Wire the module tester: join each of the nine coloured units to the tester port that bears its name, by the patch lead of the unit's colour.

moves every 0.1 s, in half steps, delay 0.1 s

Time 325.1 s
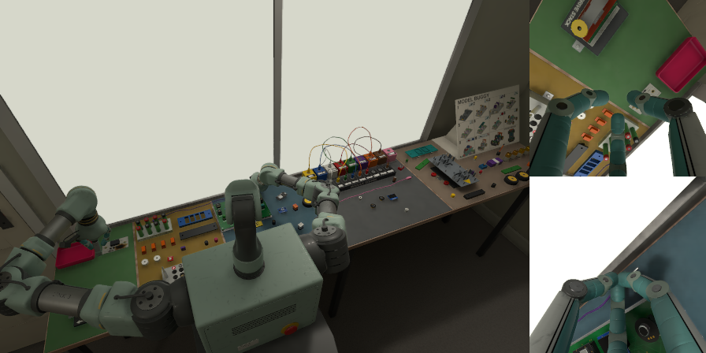C542 R480766527466580550545560434000t500493647i506504647m493504647e551707451 L350723411483598500402483498026t500521647i518490646m482490647e346670342

Rm505498497
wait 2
Ri495499497
Rt500505497
hold
R507502497498504499500t500504498i495500498
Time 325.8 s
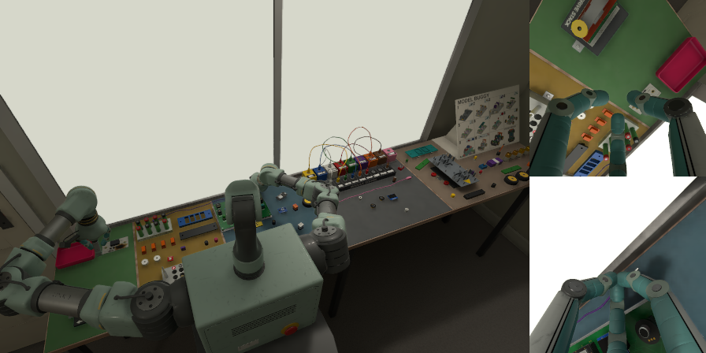C542 R480766528466580550545560434000t500492647i506503647m493503647e551707451 L350723411483599500402483498026t500521647i518490646m482490647e346671342

R511502497495506497500t500504498
R517500499490512494500i495500498
R524500498486516492500
R529500502483520490500
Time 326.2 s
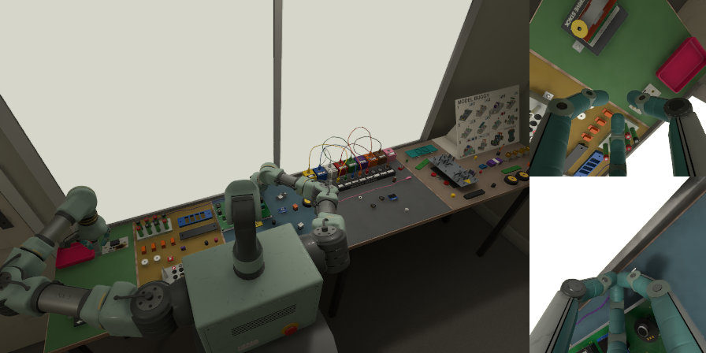C542 R481766528470582549543558430000t500492647i506503647m493503647e550707451 L350723411483599500402483498026t500521647i518490646m482490647e346671342

R532500501482522491500
R533500504484518492500t500504498
R531498503487514494500
R530498504491510495500
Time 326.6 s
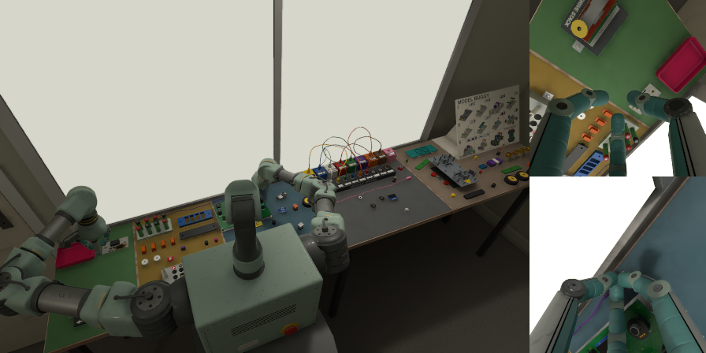C542 R486767528479587544537549421000t500492647i506504647m493503647e548704452 L350723411483599500402483498026t500521647i518490646m482490647e346670342

R527496505495506497500t500503498
R521496504
R513496501498500499500
hold
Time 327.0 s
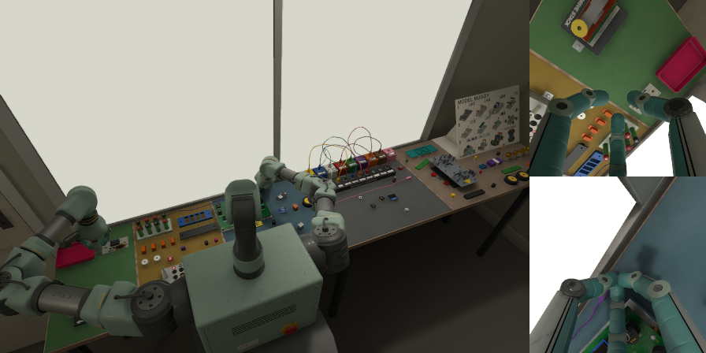C542 R490767529482589542535546418000t500492646i506504647m493503647e548703453 L350723411483598500402483498026t500521647i518490646m482490647e346670342

R504496498
hold
hold
R504484493t500500499i499501499m501500499
R506468487t500481503i516510503m485510503
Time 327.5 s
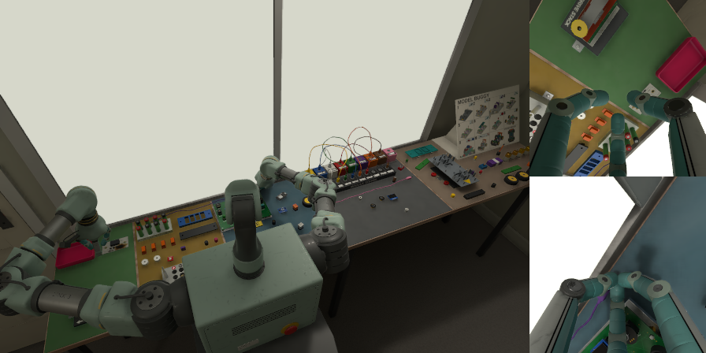C542 R490767529482589541536545418000t500492646i506505647m493503647e548703453 L350723411483598500402483498026t500521647i518490646m482490647e346670342

R506452483503504499500t500463503i536522502m466521502
R504448479504510498500t500455500i541524500m460524500
R501458479507522492500t500467498i532518498
R494472482512532488500i517509497
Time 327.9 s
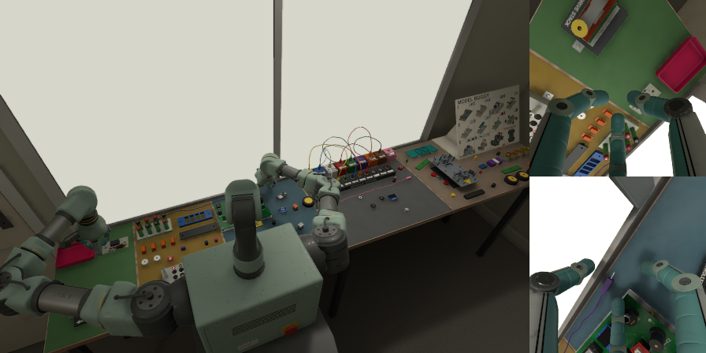C542 R490760527484589543534546418075t500454649i539524649m462522649e552701453 L350723411483598500402483498026t500521647i518490646m482490647e346670342

R487482487515540486500t500492499i506503498m492505498
R483486490517544484500t500495499i502500499
R482488491517544484500i500499499m499500499
R485488491517546484500t500496499
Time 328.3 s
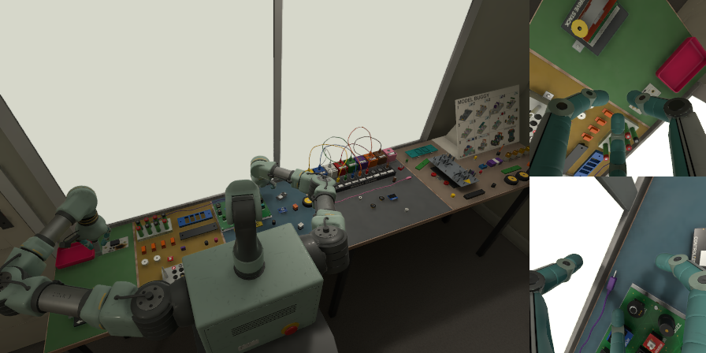C542 R489757525501586552519550416097t500445647i549529647m451529647e548700454 L350723411483598500402483498026t500521647i518490646m482490647e346670342

R485488491517546484500m501499500
R486488489517546484500
R486490489517546484500t500500501i500499500
R486490489517546484500t500502501
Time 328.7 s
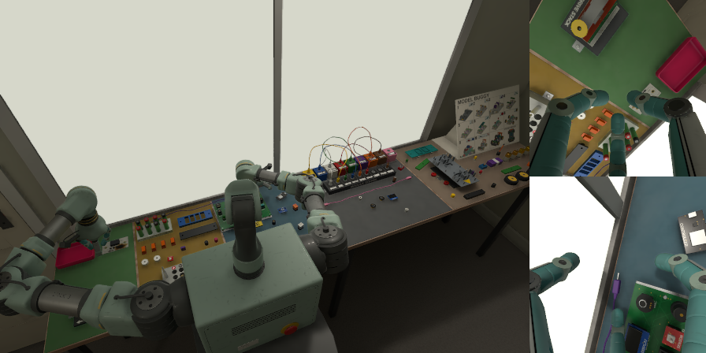C542 R487756524522580556503557418098t500442646i549529646m452528646e536701454 L350723411483599500402483498026t500521647i518490646m482490647e346670342

R486488489517546484500
R486488489517544484500
R487490490517542484500
R489492491515538486500
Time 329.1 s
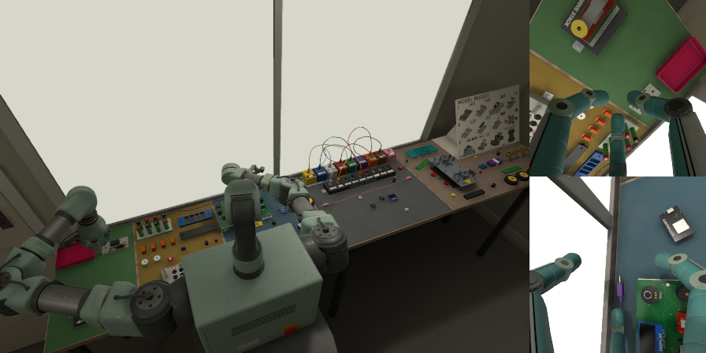C542 R485754522543572555488565425096t500444647i549528646m452528646e520701452 L350723411483598500402483498026t500521647i518490646m482490647e346670342

R491492492512532488500
R495492492510522492500
R500494493505512496500
R503494495
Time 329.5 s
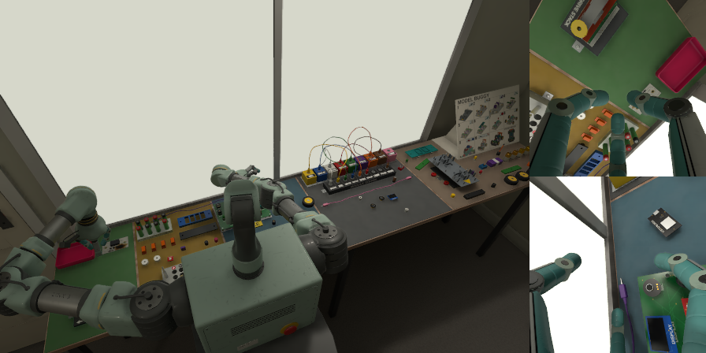C542 R483753522557565550480571432096t500444647i549528646m452528646e504700448 L350723411483599500402483498026t500521647i518490646m482490647e346670342

R505496496500502500500
hold
hold
hold
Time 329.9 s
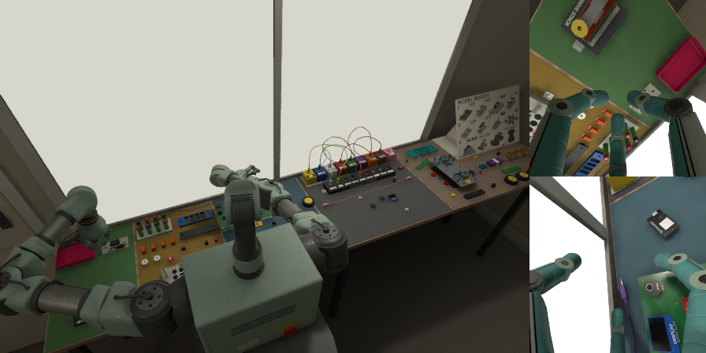C542 R483753522558564550479571433096t500444647i549528646m452528646e501699447 L350723411483598500402483498026t500521647i518490646m482490647e346670342

hold
hold
R506496494
R509496494
R510496492
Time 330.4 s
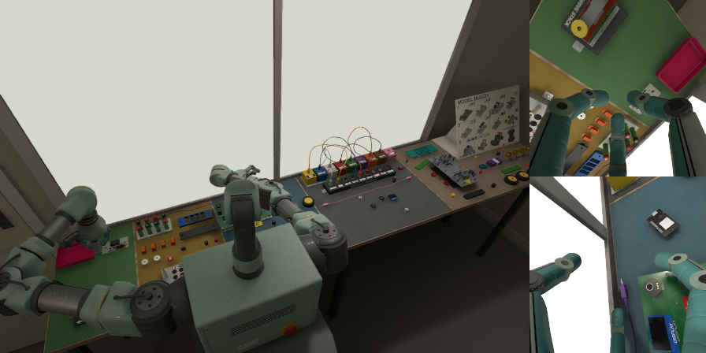C542 R483753522558564550479571433096t500444647i549528646m452528646e501699447 L350723411483599500402483498026t500521647i518490646m482490647e346670342

hold
hold
hold
R505506499
R510516503
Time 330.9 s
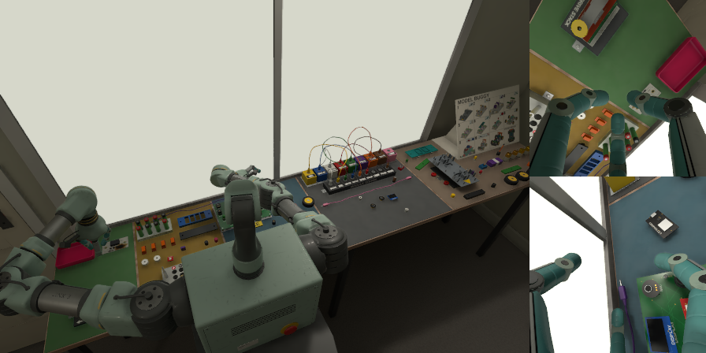C542 R483753521558565550479571433096t500444647i549528646m452528646e503700447 L350723411483599500402483498026t500521647i518490646m482490647e346670342

R512526507
R515530509
R520524510
R523514509
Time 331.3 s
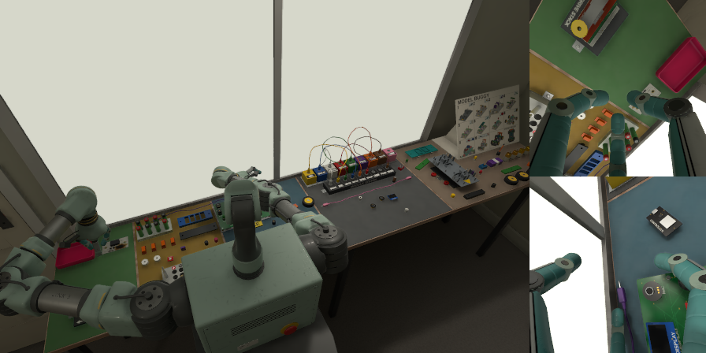C542 R484757523558564550479571433096t500444647i549528646m452528646e499700446 L350723411483599500402483498026t500521647i518490646m482490647e346670342

R526504507
R528500503
R529498502
R531496503
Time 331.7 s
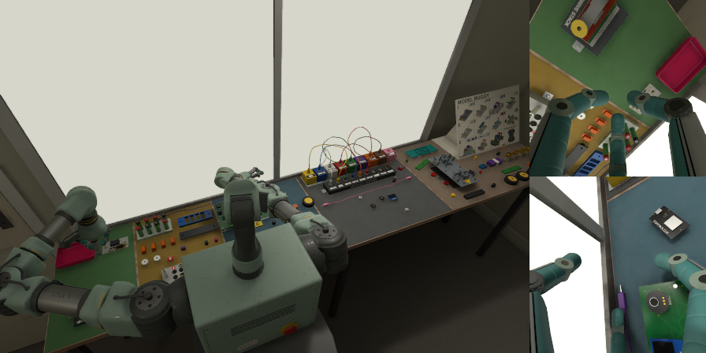C542 R487759525558564550479571433096t500444647i549528646m452528646e499701445 L350723411483599500402483498026t500521647i518490646m482490647e346670342

R527496502
R525496501
R517496499
hold
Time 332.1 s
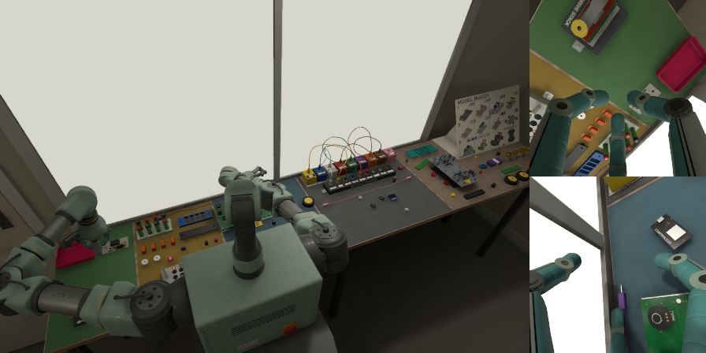C542 R491759526558565550479571433096t500444647i549528646m452528646e504702447 L350723411483598500402483498026t500521647i518490646m482490647e346670342

hold
hold
R512496496
R521498496
R532498498
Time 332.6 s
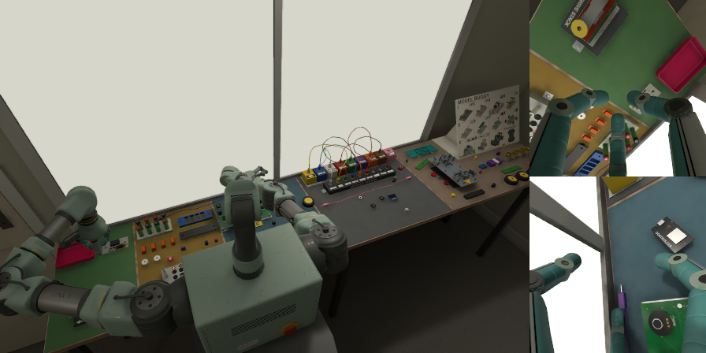C542 R492759527558564550479571433096t500444647i549528646m452528646e506702448 L350723411483599500402483498026t500521647i518490646m482490647e346670342

R536498498
R536496498
R536496498
R534496497501500498500
